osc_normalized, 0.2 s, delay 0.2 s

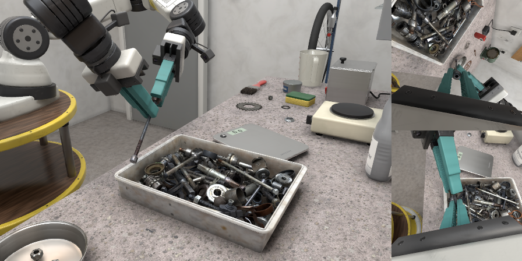R 612 74 170, 15 58 -80, 96 9 25, 6. L 604 115 188, 22 -81 -54, 36 -44 82, 21. Camera 1032 -426 403, -48 78 -40, 85 52 0

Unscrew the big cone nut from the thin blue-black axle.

[0.000, 0.000, 0.000, 0.000, 0.000, 0.000, 0.99, 0.000, 0.000, 0.000, -0.152, 0.534, 0.362, 0.99]
